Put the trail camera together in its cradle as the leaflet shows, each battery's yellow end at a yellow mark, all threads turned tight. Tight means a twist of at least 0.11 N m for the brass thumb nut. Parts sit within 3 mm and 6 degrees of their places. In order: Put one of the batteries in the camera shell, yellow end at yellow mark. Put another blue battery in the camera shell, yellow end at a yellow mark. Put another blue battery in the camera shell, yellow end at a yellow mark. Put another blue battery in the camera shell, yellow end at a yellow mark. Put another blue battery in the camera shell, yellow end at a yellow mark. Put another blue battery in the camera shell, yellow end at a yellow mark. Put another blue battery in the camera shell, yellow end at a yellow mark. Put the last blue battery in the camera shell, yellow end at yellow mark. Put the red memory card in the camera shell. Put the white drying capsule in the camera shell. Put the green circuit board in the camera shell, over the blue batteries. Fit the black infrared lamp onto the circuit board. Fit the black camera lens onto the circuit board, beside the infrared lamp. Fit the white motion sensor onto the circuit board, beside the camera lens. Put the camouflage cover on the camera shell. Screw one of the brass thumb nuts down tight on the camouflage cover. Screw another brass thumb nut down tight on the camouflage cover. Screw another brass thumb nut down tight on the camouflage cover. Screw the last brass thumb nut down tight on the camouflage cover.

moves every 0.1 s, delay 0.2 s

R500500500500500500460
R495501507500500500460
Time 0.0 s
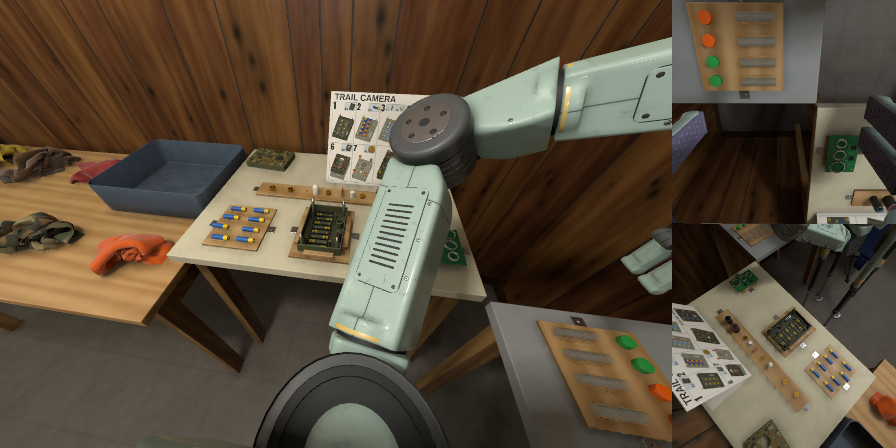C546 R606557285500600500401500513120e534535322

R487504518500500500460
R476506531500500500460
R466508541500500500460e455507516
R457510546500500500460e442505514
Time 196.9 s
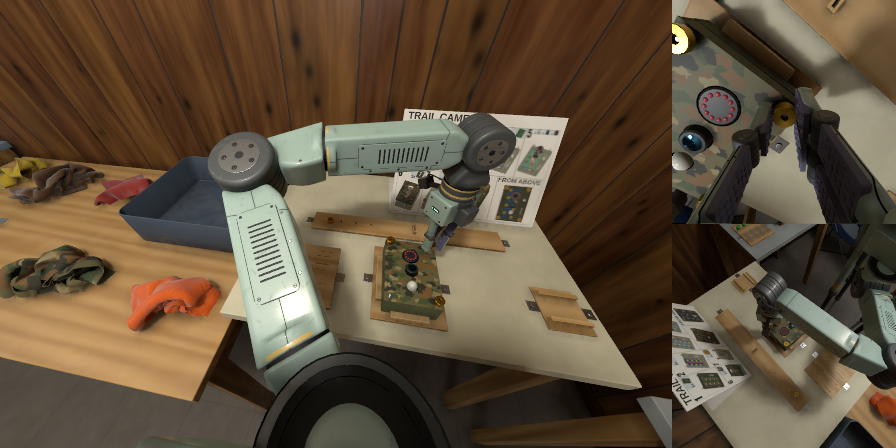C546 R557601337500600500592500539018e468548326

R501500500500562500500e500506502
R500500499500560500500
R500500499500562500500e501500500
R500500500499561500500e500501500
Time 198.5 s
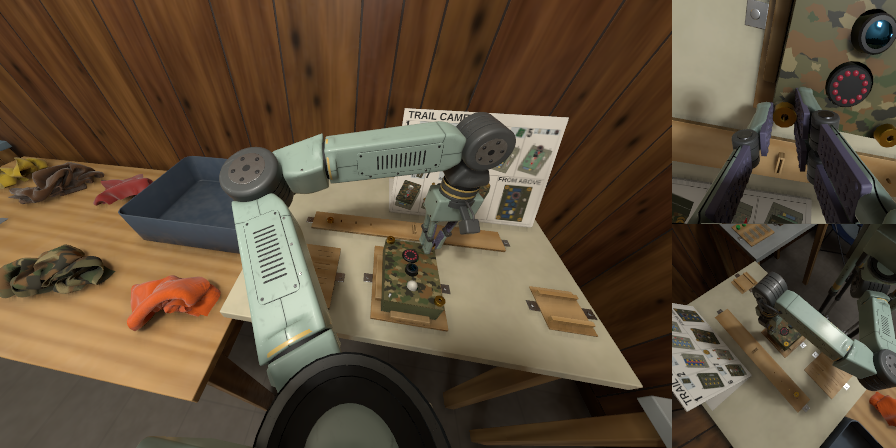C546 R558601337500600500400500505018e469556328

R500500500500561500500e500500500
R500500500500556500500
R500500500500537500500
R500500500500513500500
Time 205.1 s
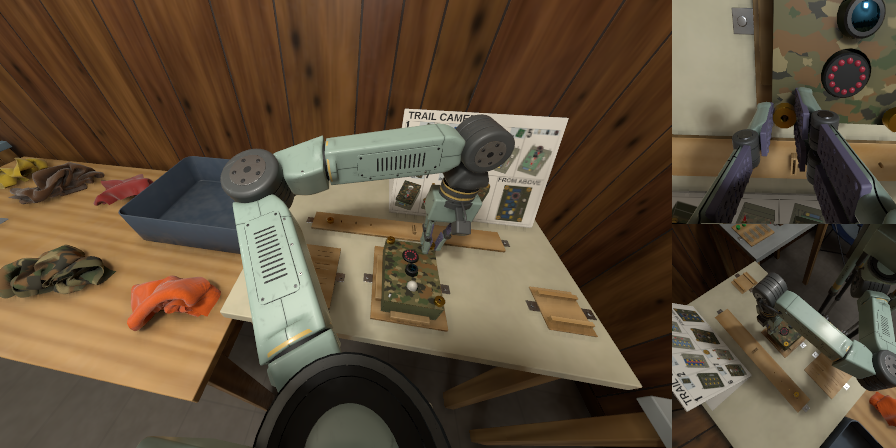C546 R558602337500600500401500513017e469557329

R500500500500504500500
R500500500500504500500
R500500500500505500500
R500500500500505500500
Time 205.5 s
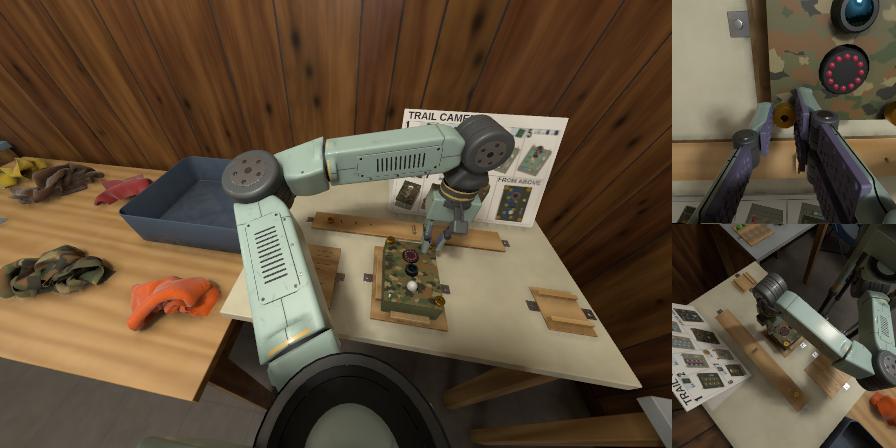C546 R558602337500600500402500519017e469557329

R500500500500505500500
R500500500500505500500
R500499500500505500500
R500500500500498500500
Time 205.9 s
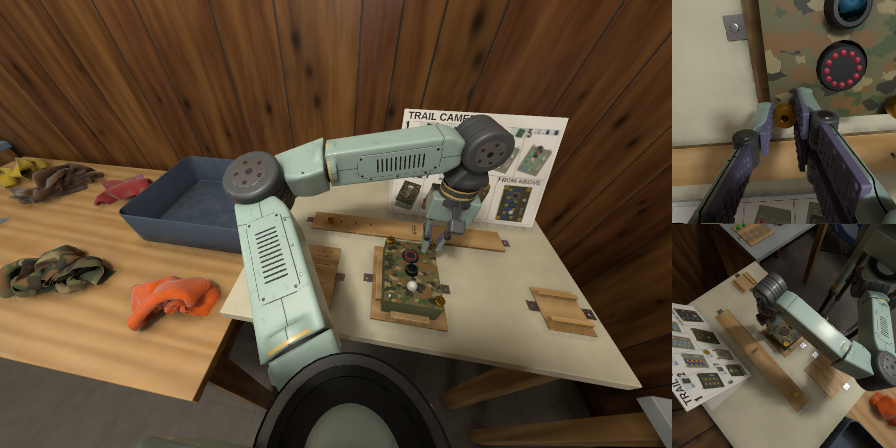C546 R558602337500600500403500525017e469558329

hold
hold
hold
hold
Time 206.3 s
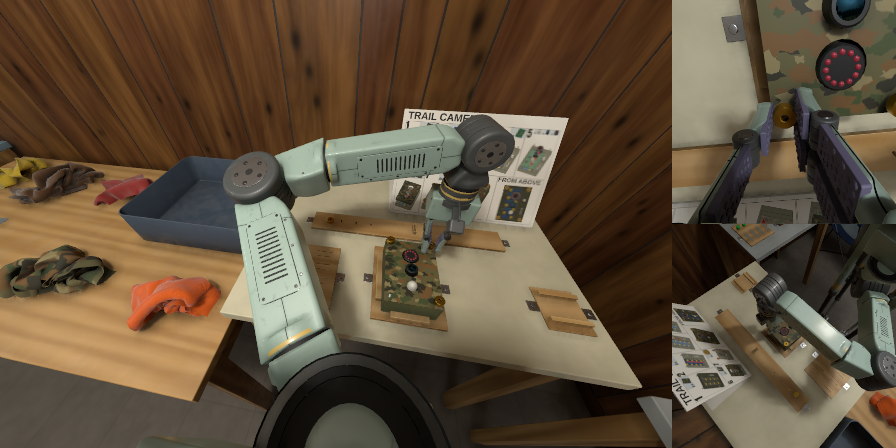C546 R558602337500600500403500526017e469558329

R500500500500506500500e500493498
R500500500500511500500e498485495
R500499500500509500500
R500499500500504500500
hold
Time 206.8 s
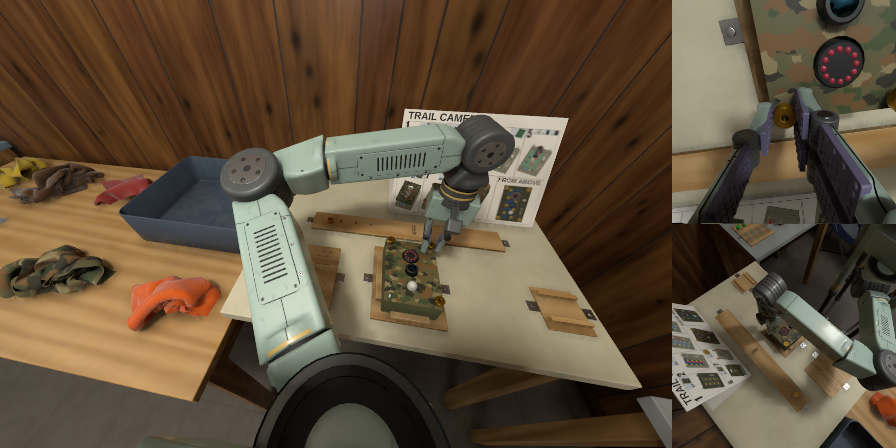C546 R558602337500600500406500533017e469555328

hold
R500499500500500500510
hold
hold
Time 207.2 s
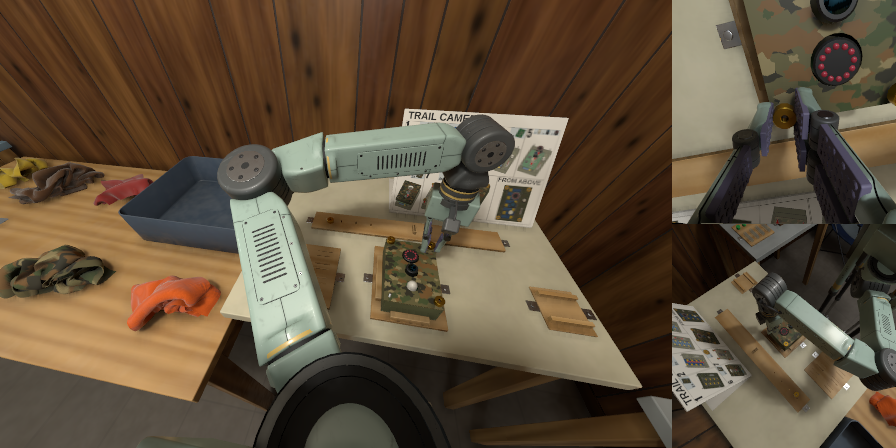C546 R558602336500600500407500536017e469554328

hold
hold
hold
R499496500
R499488500500498500500
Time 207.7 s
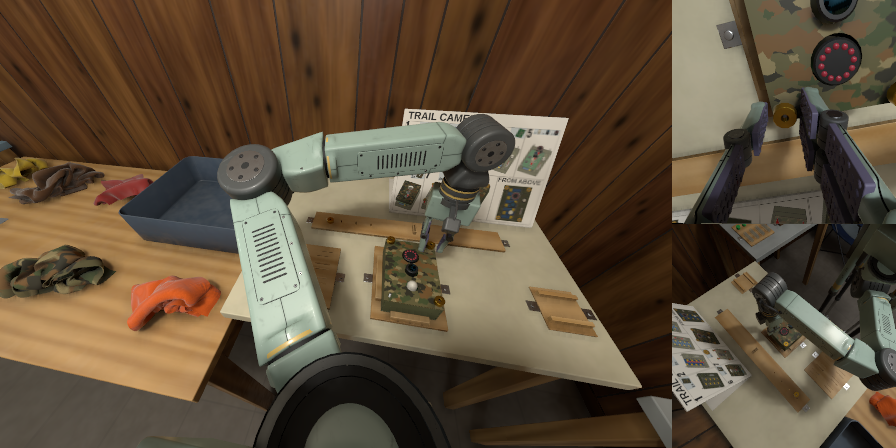C546 R558602336500600500407500536028e469554328

R490483502500489500500
R474481505500475500500
R458485508500465500500
R450493509500461500500
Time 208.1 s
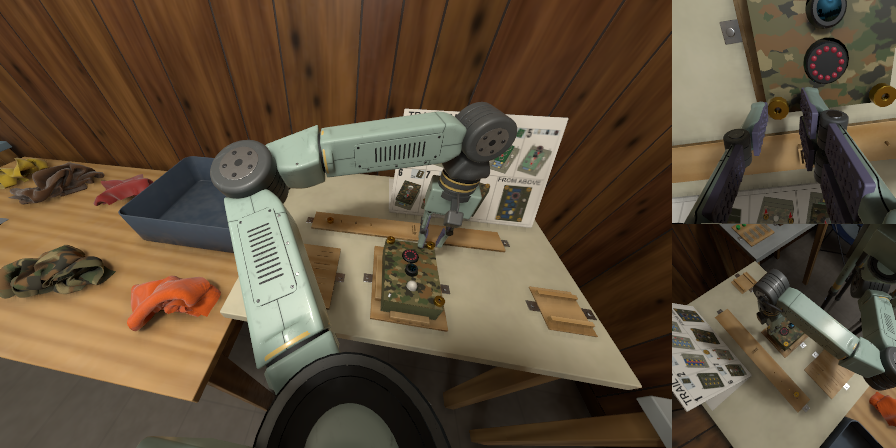C546 R555597337500600500403500525028e467552327

R457501508500467500500
R472507506499477500500
R487509503499488501500
R496508501
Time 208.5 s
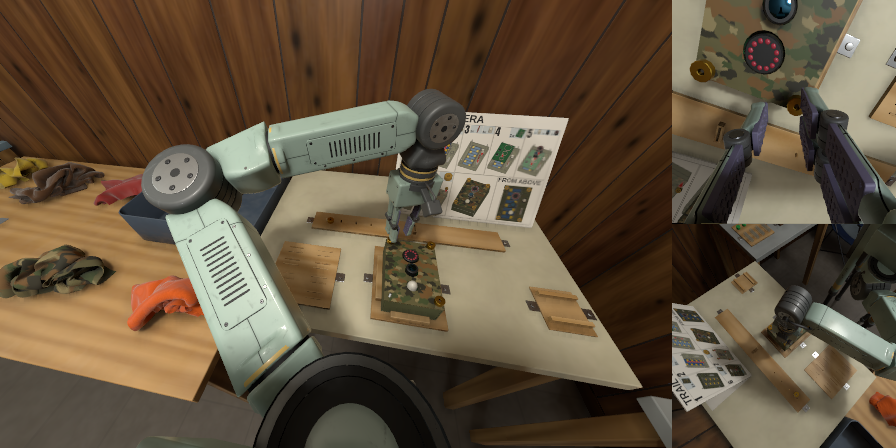C546 R536594340501600501403501475028e452548315

R499508500
R500512500
R500513500
R500509500
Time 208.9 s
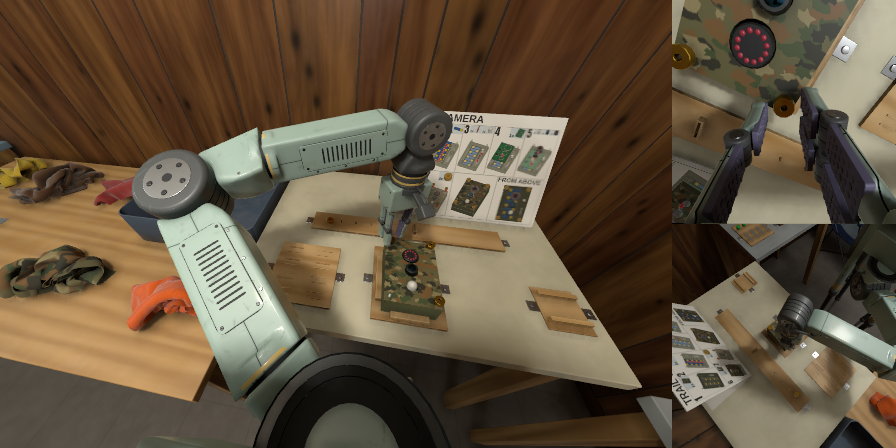C546 R534598341500600500405500469028e449549314

R500504500500500500482
hold
hold
hold
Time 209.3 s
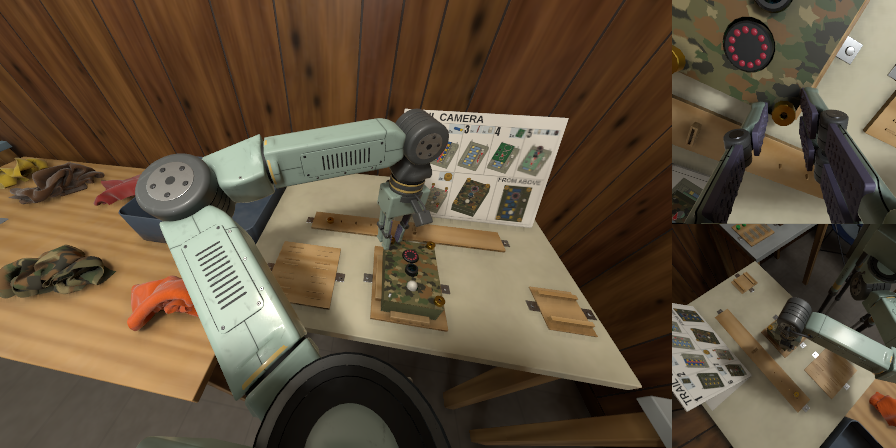C546 R534602341500600500405500469026e449551314

hold
hold
R500500500
hold
hold
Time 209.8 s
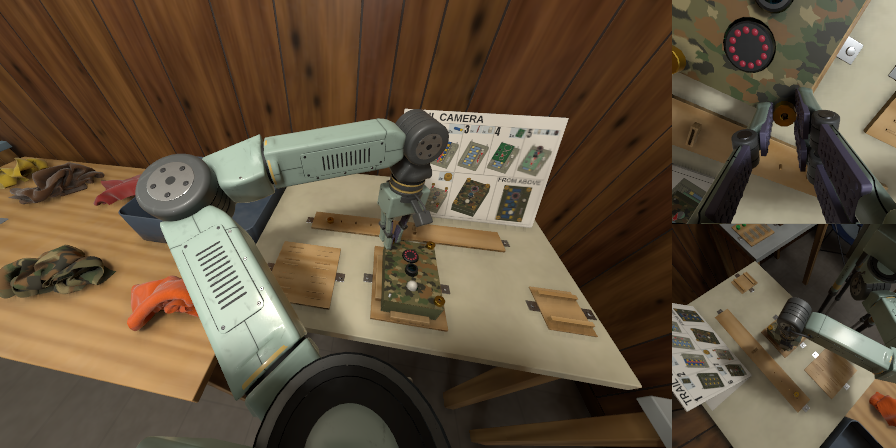C546 R534602341500600500405500469018e449551314

R500500500500506500500
R500500500500510500500
R500500500500507500500
hold
hold
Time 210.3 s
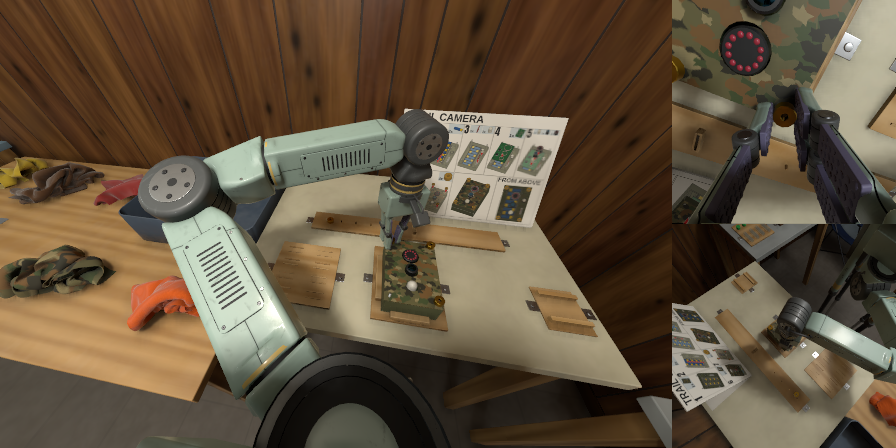C546 R534602340500600500403500477018e449552315

R499500501500504500500
R499500501500506500500
R500500501501505500500
R500500500
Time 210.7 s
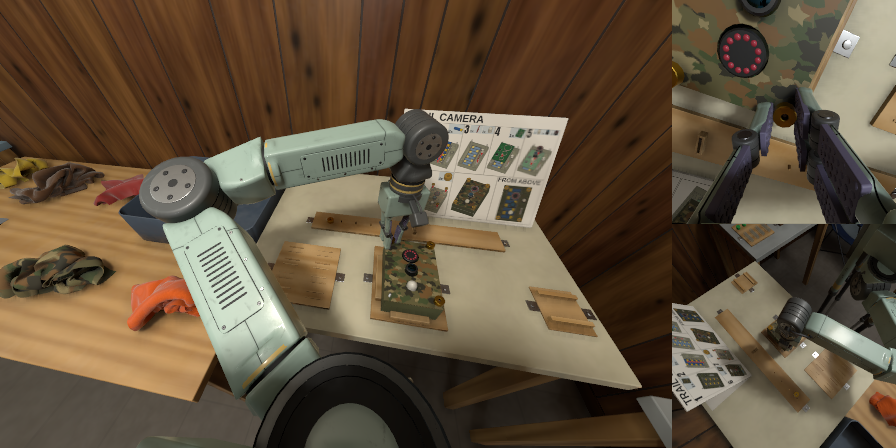C546 R534602341500600499402500481018e449553315

R500500500
hold
R500500500500500500510
R500500500500500500509
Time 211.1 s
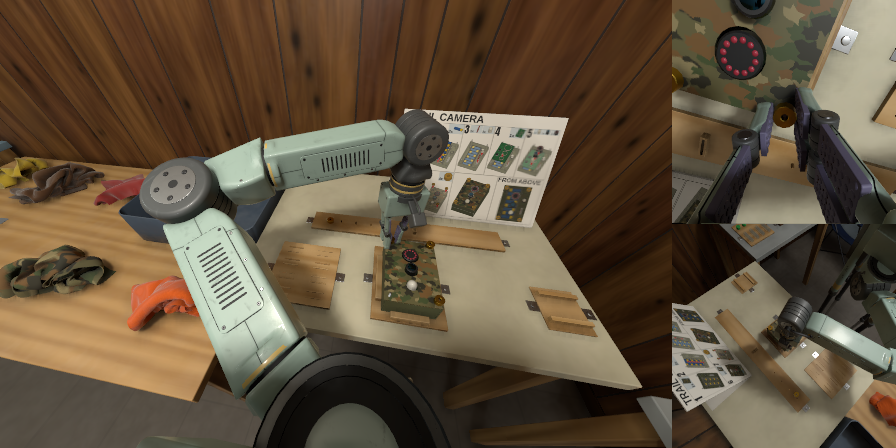C546 R534602341500600500401500483018e449553315

hold
hold
R500499500
R500492500500499500500
